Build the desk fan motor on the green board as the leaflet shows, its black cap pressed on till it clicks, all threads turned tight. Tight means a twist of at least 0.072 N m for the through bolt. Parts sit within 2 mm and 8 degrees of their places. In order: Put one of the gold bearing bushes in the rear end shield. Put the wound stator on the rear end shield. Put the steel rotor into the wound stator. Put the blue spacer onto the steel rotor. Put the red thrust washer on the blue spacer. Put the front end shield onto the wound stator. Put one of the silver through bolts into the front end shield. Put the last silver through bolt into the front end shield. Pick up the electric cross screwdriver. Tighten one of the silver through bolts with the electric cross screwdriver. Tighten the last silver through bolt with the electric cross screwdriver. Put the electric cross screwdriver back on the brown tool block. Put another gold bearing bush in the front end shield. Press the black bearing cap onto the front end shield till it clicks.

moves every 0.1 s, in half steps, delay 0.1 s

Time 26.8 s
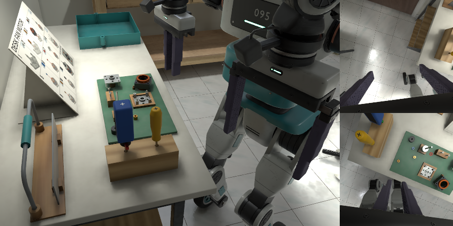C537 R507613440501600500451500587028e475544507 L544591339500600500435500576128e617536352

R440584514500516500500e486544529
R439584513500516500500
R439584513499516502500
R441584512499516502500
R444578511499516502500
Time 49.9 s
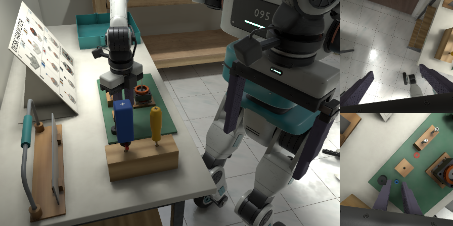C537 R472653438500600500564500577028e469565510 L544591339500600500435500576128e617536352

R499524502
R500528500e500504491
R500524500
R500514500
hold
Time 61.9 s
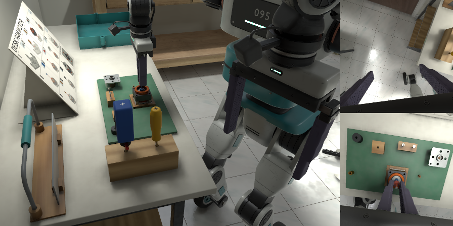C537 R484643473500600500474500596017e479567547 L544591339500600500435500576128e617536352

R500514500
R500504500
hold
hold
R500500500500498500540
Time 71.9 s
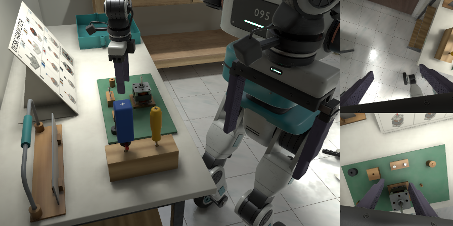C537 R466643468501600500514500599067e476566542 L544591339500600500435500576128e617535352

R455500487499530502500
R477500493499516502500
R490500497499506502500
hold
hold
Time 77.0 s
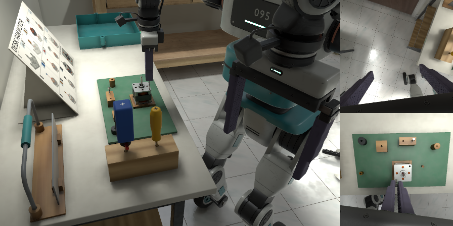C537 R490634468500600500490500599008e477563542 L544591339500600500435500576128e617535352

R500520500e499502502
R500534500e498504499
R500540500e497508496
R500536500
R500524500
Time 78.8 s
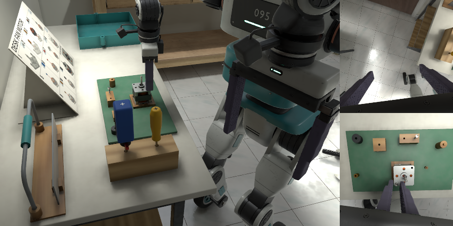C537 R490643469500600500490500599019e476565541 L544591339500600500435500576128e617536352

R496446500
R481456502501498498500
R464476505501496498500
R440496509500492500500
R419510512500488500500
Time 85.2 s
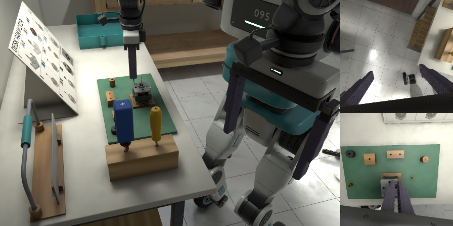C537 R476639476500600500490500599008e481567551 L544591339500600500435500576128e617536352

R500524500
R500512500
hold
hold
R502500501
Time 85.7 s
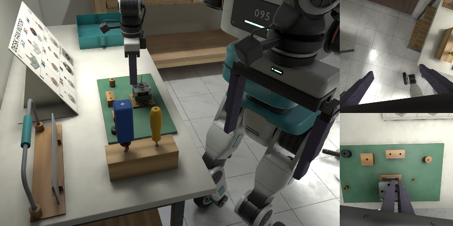C537 R476643476499600499490500599008e481568551 L544591339500600500435500576128e617536352

R502496501
R501500503
R501506503
R500508500
hold
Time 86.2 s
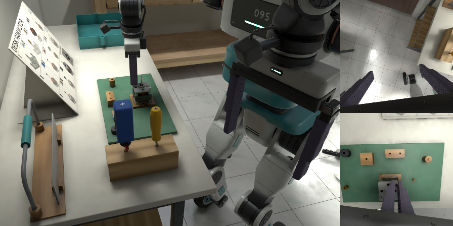C537 R477644477500600499490501599008e481569552 L544591339500600500435500576128e617536352

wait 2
R500498500500500500540
R500498500500500500540
R500498500500500500540
R500498500500500500540
R500500500500500500529
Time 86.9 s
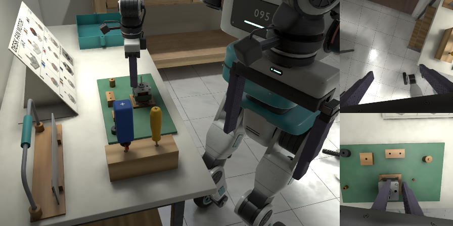C537 R477644476500600499490501599042e481569551 L544591339500600500435500576128e617536352

hold
hold
hold
R501494498
R500482496
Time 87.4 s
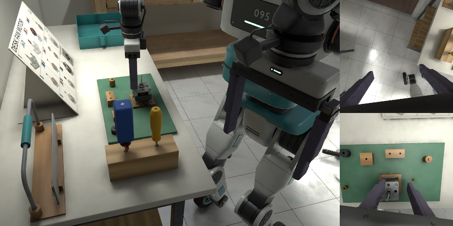C537 R477644476500600499490501599060e481569551 L544591339500600500435500576128e617536352

R500470478500498500500
R502462450500496500500e476466449
R503456428500496500500
R502452417500496500500
R503450410500494500500
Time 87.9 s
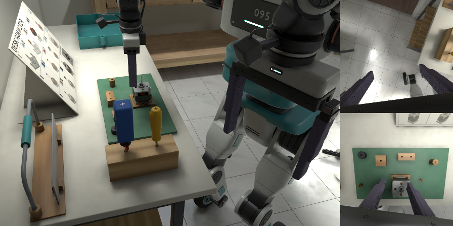C537 R477634464500600500487500599060e477563542 L544591339500600500435500576128e617536352

R504448409500494500500
R503450410500494500500
R503450410498494499500
R503450410498494499500
R502450408500494500500e510466409
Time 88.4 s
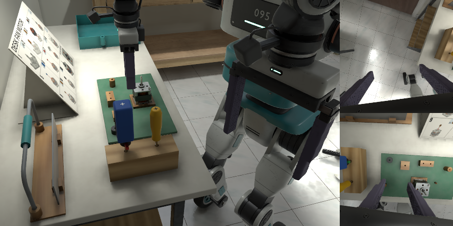C537 R478620439500600500482500598060e472553516 L544591339500600500435500576128e617536352

R502450408499494502500
R501448410499496502500
R502454408497494501500
R503462406497494501500
R503470406499494502500
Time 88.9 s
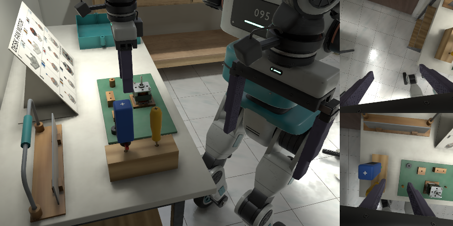C537 R478607413500600500476500597060e477546490 L544591339500600500435500576128e617536352

R503480410499494502500
R501488428
R498494453497498501500
R497496474497498501500
hold
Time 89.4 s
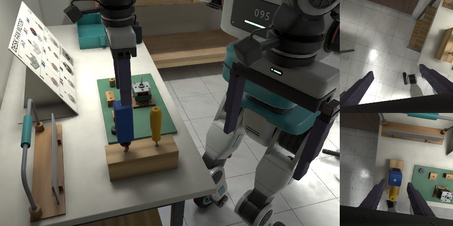C537 R479602394500600500473500596060e487546468 L544591339500600500435500576128e617536352

hold
hold
R500500500
hold
hold
R496514498
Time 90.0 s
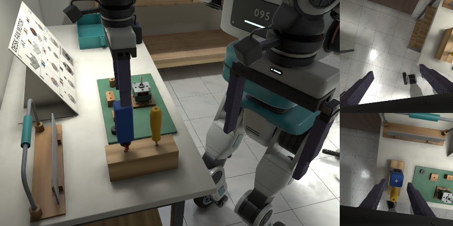C537 R479602394500600500472500596060e488546468 L544591339500600500435500576128e617536352

R494532499500502500500
R496558500
R498580499
R500590500e486532502
R498586499
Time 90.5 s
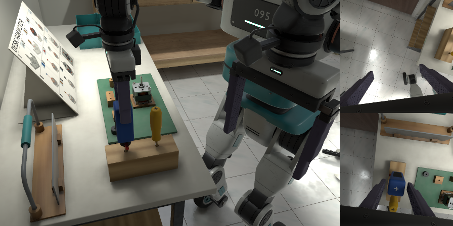C537 R478617393500600500473500596060e485552468 L544591339500600500435500576128e617536352

R500564500
R500540500
R500518500
hold
hold
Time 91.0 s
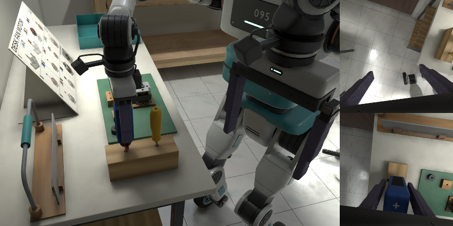C537 R478629393500600500473500596060e483558468 L544591339500600500435500576128e617536352

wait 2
R500500500500500500460
R500500500500500500460
R500500500500500500460
R500500500500500500460
R500500500500500500460
R500500500500500500490
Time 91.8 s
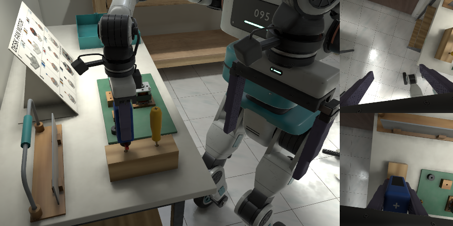C537 R478629394500600500473500596042e483558469 L544591339500600500435500576128e617536352

R500492500500500500490
R500480500500500500490
R501456498
R501430498
R502410501
R503404504
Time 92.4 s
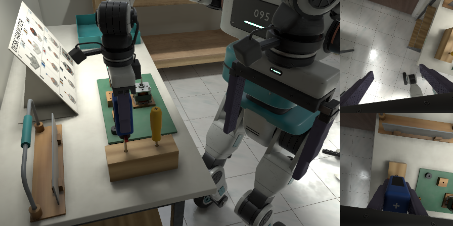C537 R478621393500600500473500596042e484554468 L544591339500600500435500576128e617536352

R503418521
R505444545
R509470569
R515486589e465480587
R518494602e467484597
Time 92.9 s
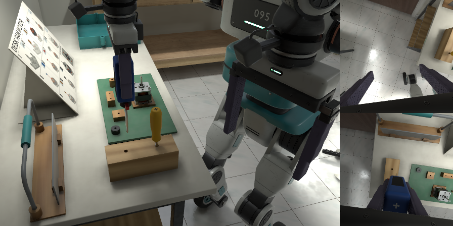C537 R480602403499600499473500596042e483545477 L544591339500600500435500576128e617536352

R519498604e472492600
R517498603e480500597
R517498603e486504593
R518496606e492506596
R518496606e498510597
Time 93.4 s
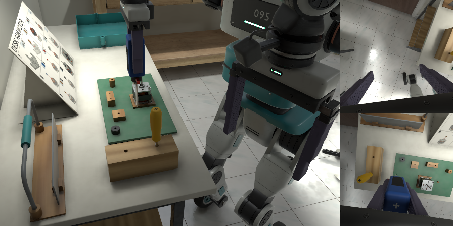C537 R484602431499600499473501596042e476543506 L544591339500600500435500576128e617536352

R516498605e504516595
R517498603
R516498596
R515502585
R510510562
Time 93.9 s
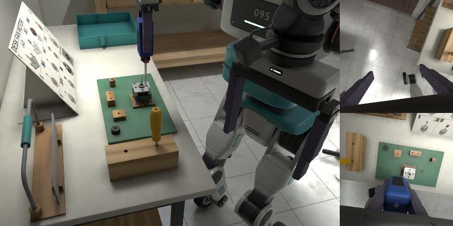C537 R489601459499600499473501596042e477548533 L544591339500600500435500576128e617536352

R506518534
R502518514
R502508505
hold
hold
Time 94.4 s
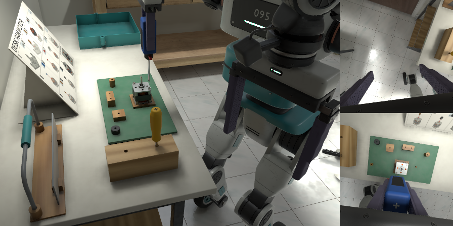C537 R490605468500600500473500596042e479553541 L544591339500600500435500576128e617536352

hold
hold
R500506500
R500514500
R500522500
R500524500
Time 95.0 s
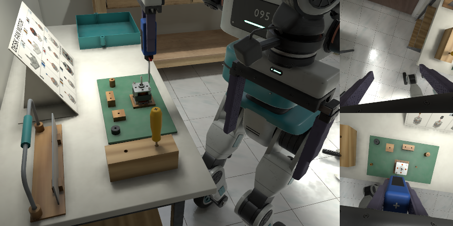C537 R490607469500600500473500596042e478554541 L544591339500600500435500576128e617536352

R500520500
R500514500
R500510500
R498510499
R498514499e502498501
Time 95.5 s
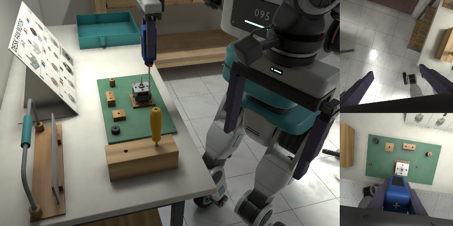C537 R490611468500600500473500596042e478556542 L544591339500600500435500576128e617536352

R500516500
hold
R497518501
hold
hold
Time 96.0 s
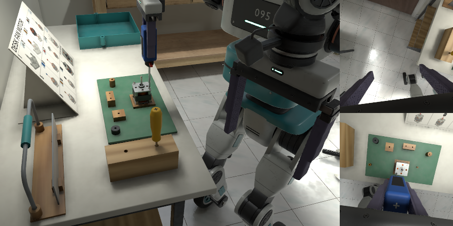C537 R491611468500600500473500596042e478555542 L544591339500600500435500576128e617536352

hold
hold
hold
hold
hold
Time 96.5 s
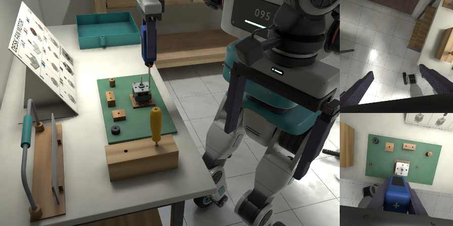C537 R491611468500600500473500596042e478555542 L544591339500600500435500576128e617536352

hold
hold
R498516499
hold
hold
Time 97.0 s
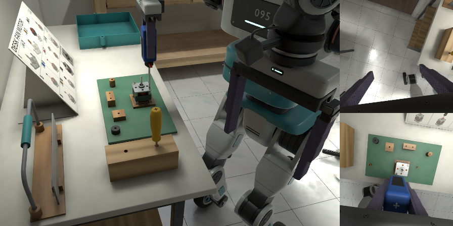C537 R490612468500600500473500596042e478555542 L544591339500600500435500576128e617536352

hold
hold
hold
hold
hold
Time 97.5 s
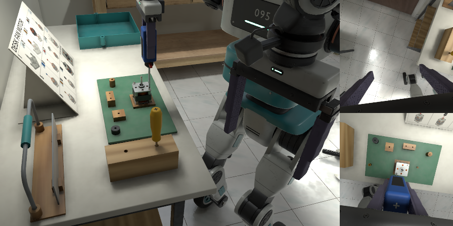C537 R490612468500600500473500596042e478555541 L544591339500600500435500576128e617536352

R497514501
hold
hold
hold
hold
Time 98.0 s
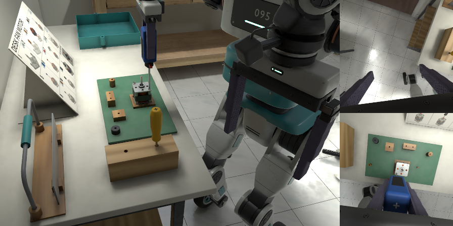C537 R490612468500600500473500596042e478556542 L544591339500600500435500576128e617536352

hold
hold
R497514501
hold
hold
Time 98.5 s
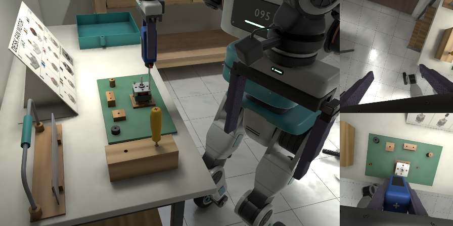C537 R491612468500600500471500596042e478556542 L544591339500600500435500576128e617536352

hold
hold
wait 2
R497510501500502500500
R497506501500500500500
R500502500500498500500
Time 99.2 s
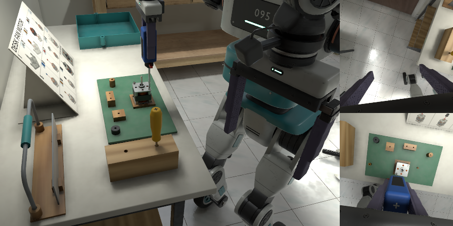C537 R490612468500600500471500596042e478556542 L544591339500600500435500576128e617536352

R500498500500496500500
R500494500
R500488500
R500482500499502502500
R500482500499504502500
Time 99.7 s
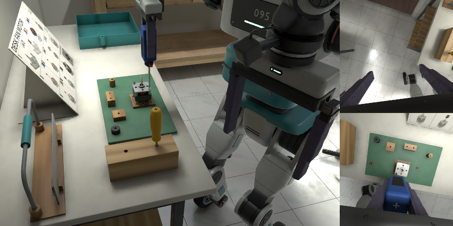C537 R490611469500600500469500595042e478556542 L544591339500600500435500576128e617536352

R500488500
hold
hold
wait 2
R497488501
R493476505
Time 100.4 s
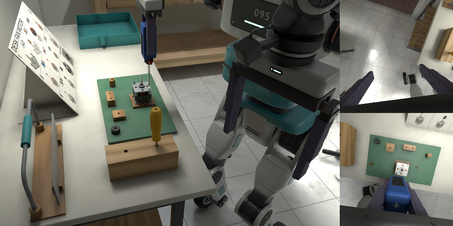C537 R490609468500600500471500596042e478555542 L544591339500600500435500576128e617536352

R484462510
R475456515500502500500
R465466521
R459488525502502501500
R459516525502502501500
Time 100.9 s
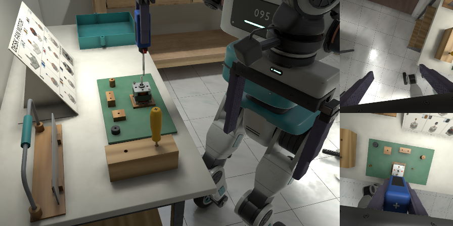C537 R485600472500600499472501596042e480555544 L544591339500600500435500576128e617536352

R465538521500502500500
R478542514500502500500e508518521
R489538508
R496526503
R500518500
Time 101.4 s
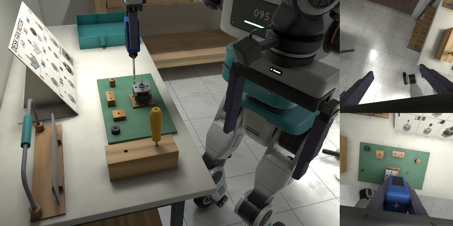C537 R477609477500600500473500596042e481560549 L544591339500600500435500576128e617536352

R500512500
R500510500
R500514500
R500516500
hold
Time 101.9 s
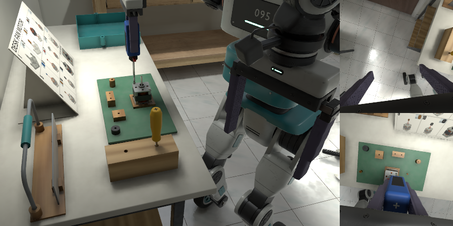C537 R477611477500600500473500596042e481561550 L544591339500600500435500576128e617536352

hold
R499516502
R499516502
hold
hold
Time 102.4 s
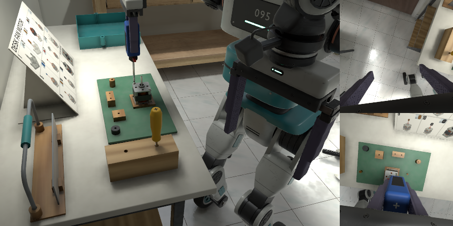C537 R477611477500600500473500596042e481561550 L544591339500600500435500576128e617536352

hold
R499516502
hold
hold
hold
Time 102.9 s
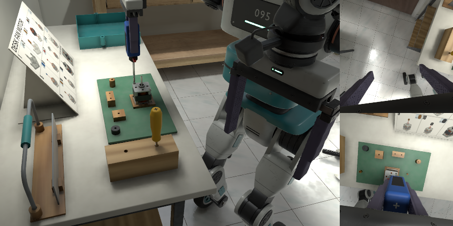C537 R477612477500600500473500596042e481561550 L544591339500600500435500576128e617536352

hold
hold
R500516500
hold
hold
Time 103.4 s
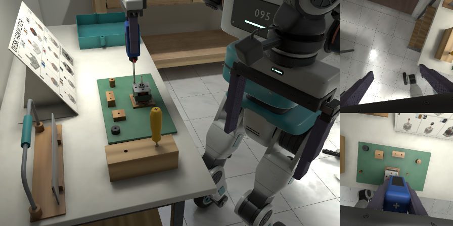C537 R477612477500600500473500596042e481561550 L544591339500600500435500576128e617536352

hold
hold
hold
hold
hold
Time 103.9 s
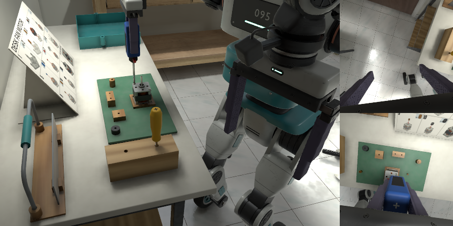C537 R477612477500600500473500596042e481561550 L544591339500600500435500576128e617536352

hold
hold
hold
hold
R499514502
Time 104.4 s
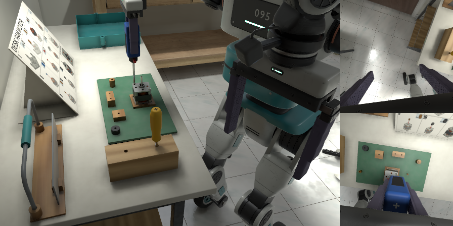C537 R477612477500600500473500596042e481561550 L544591339500600500435500576128e617536352

hold
hold
hold
hold
hold
